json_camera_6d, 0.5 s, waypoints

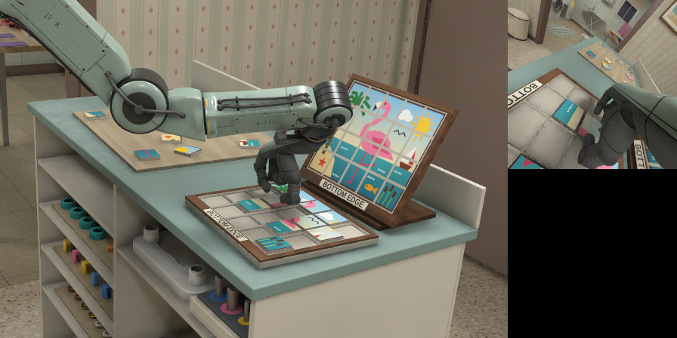R 45 59 1520, -7 94 35, -50 -33 80, 29, tips 22 23 128, 22 90 131, 8 53 87, -14 49 78. Base. Camera 611, 7 -94 -35
{"arm": {"position": [0.045, 0.059, 1.520], "rotation": [-0.861, 0.119, -0.494, -0.503, -0.334, 0.797], "gripper": 0.029, "thumb": [0.022, 0.023, 0.128], "index": [0.022, 0.090, 0.131], "middle": [0.008, 0.053, 0.087], "ring": [-0.014, 0.049, 0.078]}, "base": [0.000, 0.000, 0.000]}

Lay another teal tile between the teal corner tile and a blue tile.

{"arm": {"position": [0.036, 0.007, 1.579], "rotation": [-0.900, 0.094, -0.426, -0.431, -0.342, 0.835], "gripper": 0.029, "thumb": [0.022, 0.023, 0.128], "index": [0.021, 0.090, 0.130], "middle": [0.007, 0.053, 0.089], "ring": [-0.014, 0.048, 0.079]}, "base": [0.000, 0.000, 0.000]}
